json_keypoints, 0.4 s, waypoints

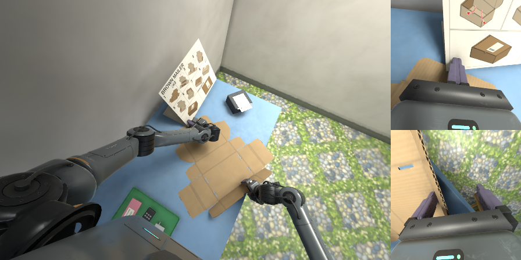R 345 -233 812, 3 6 -100, -46 -88 -6, 94. L 522 245 834, 19 80 -56, 97 -23 1, 0. Base. Camera 210 27 1673, 32 18 -93, 49 -87 0
{"right": {"points": [340.9, -239.8, 931.4, 371.3, -182.8, 815.3, 318.3, -283.5, 808.0]}, "left": {"points": [499.3, 149.0, 902.0, 532.2, 243.1, 834.5, 512.7, 247.6, 834.3]}, "base": [0.0, 0.0, 0.000]}

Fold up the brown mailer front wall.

{"right": {"points": [335.4, -247.1, 919.8, 362.1, -198.6, 799.1, 307.6, -298.7, 800.6]}, "left": {"points": [498.1, 166.6, 894.6, 530.1, 261.1, 827.3, 510.4, 265.6, 827.2]}}
